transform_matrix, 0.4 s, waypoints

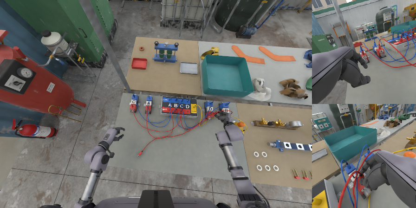R 439 -464 109, 54 41 -74, 48 -87 -14, 2, tips 12 34 124, 21 57 125, 5 45 63, -12 43 56, -28 40 51. L 298 240 115, 23 -40 -89, -96 6 -28, 12, tips 15 -27 125, 22 -65 125, 5 -44 74, -11 -40 66, -27 -38 60. Base. Head 0 69. Camera 216 0 893, 36 0 -93, 0 -100 0
right matrix: 0.696 0.475 0.538 0.439 0.277 -0.869 0.409 -0.464 0.662 -0.135 -0.737 0.109; gripper: 0.002; thumb: 0.012 0.034 0.124; index: 0.021 0.057 0.125; middle: 0.005 0.045 0.063; ring: -0.012 0.043 0.056; little: -0.028 0.040 0.051
left matrix: -0.164 -0.958 0.234 0.298 -0.914 0.059 -0.400 0.240 0.370 -0.280 -0.886 0.115; gripper: 0.012; thumb: 0.015 -0.027 0.125; index: 0.022 -0.065 0.125; middle: 0.005 -0.044 0.074; ring: -0.011 -0.040 0.066; little: -0.027 -0.038 0.060
base: 0.000 0.000 0.000
head: -0.001 1.201

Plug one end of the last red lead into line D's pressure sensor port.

right matrix: 0.698 0.474 0.537 0.440 0.276 -0.870 0.409 -0.464 0.661 -0.137 -0.738 0.108; gripper: 0.000; thumb: 0.017 0.042 0.122; index: 0.020 0.048 0.122; middle: 0.005 0.044 0.063; little: -0.027 0.040 0.051
left matrix: -0.165 -0.958 0.234 0.298 -0.914 0.059 -0.401 0.239 0.371 -0.280 -0.886 0.115; little: -0.027 -0.038 0.059
